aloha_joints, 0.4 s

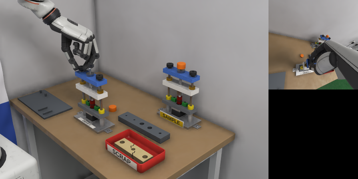R joints -30 5 118 -62 61 81, 552 154 218, 0 0 -100, 77 -64 0, 13, tips 22 51 176, 34 86 178, 8 84 177, -14 61 79, -31 59 72. Torso joints 531. Base. Camera -166 -754 651, 67 61 -42, 66 -75 -1
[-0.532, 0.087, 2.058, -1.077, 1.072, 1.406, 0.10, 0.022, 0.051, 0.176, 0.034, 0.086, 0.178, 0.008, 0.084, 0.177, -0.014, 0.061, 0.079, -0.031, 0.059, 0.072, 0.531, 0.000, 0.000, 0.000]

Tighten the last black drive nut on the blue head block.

[-0.550, 0.387, 1.661, -1.106, 1.773, 1.701, 0.00, 0.026, 0.073, 0.168, 0.031, 0.074, 0.173, 0.008, 0.076, 0.174, -0.014, 0.062, 0.079, -0.030, 0.059, 0.073, 0.531, 0.000, 0.000, 0.000]
